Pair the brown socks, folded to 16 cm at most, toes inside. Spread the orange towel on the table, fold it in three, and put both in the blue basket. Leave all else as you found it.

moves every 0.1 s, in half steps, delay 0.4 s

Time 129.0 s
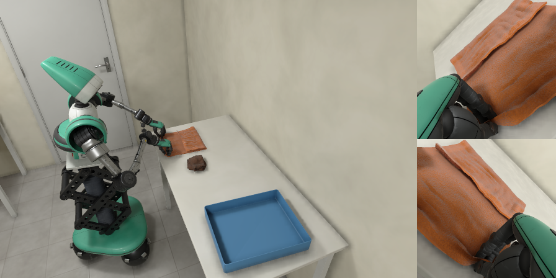C534 R422775611507600504586492551000t517535625i521550626m506550625r488547622l472549609e383745513 L404775659508600502402508482001t515465625i521449626m505449625r488452622l472451609e307721703

R532442509497500508500 L530444509499500507500
R545430514496500510500t505546473 L544430512497500508500
R557426518495502509500 L554426517497500510500
R569432521497502508500 L569432521497500510500
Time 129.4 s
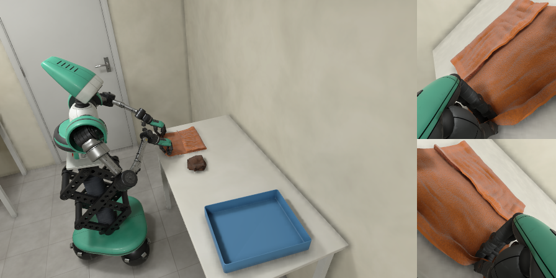C534 R423773611506600503586493551000t517536625i521551626m506550625r488547622l472549609e384745514 L405773659506600501402506482001t515465625i521449626m505449626r488453622l472451609e307720703

R579444524497500508500 L577444525497500510500
R589460527497500508500 L584462526497500510500
R594476529497500508500 L589478528497500508500e577486471
R594500529499500507500 L591500528499500507500e576488465
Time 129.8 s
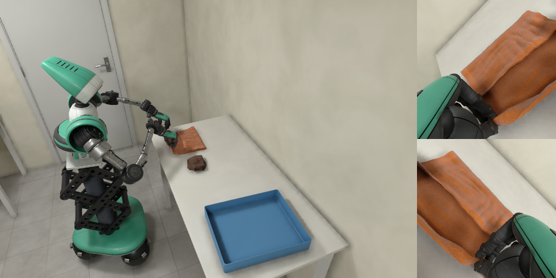C534 R433759614500600500586500550000t517536625i521551626m505549625r488547622l472549609e392741522 L414760662500600500402500482001t515465625i521450626m505449626r488453622l472451609e316718703

R592520530499500507500 L589518528499500507500
R586542525499500507500 L581540525499500507500
R577554525498500505500 L573554524498498505500
R564562519499500503500 L560562521500498504500
